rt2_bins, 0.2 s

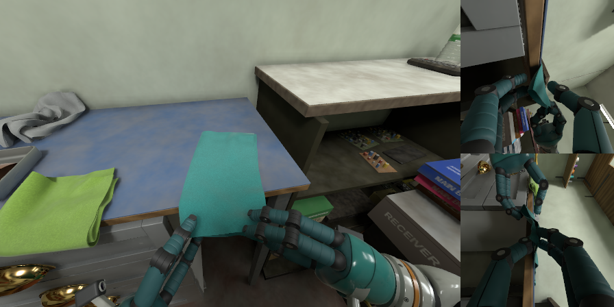R 290 -75 826, 56 82 5, -9 0 100, 0, tips 0 -6 146, 12 6 147, -12 7 148. L 316 19 806, 76 -60 25, -32 -1 95, 31, tips 0 25 145, 12 -24 146, -12 -23 147. Base. Head -11 40. Camera 191 -17 1052, 75 -15 -65, -20 -98 0

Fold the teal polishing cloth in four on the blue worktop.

0 128 128 128 128 128 128 255 128 128 128 128 128 128 128 128 128 128 128 128 128 128 128 208 128 127 128 128 129 128 128 131 128 128 128 128 128 128
